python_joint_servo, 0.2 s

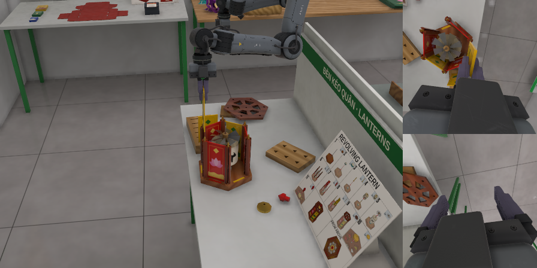R joints -23 17 -15 121 67 -100 -46, 260 -293 268, 0 0 -100, 0 -100 0, 94. L joints 8 17 18 96 -4 -103 72, 456 505 357, 1 26 -97, 100 -4 0, 7. Torso joints 745. Base. Camera 598 1887 1080, -8 -84 -54, -99 10 -2
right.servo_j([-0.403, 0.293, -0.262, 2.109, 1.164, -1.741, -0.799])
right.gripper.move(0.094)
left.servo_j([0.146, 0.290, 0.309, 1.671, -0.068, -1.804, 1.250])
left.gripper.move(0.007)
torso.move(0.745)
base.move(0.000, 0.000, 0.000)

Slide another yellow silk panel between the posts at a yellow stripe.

left.servo_j([0.140, 0.289, 0.303, 1.660, -0.064, -1.785, 1.255])
left.gripper.move(0.005)
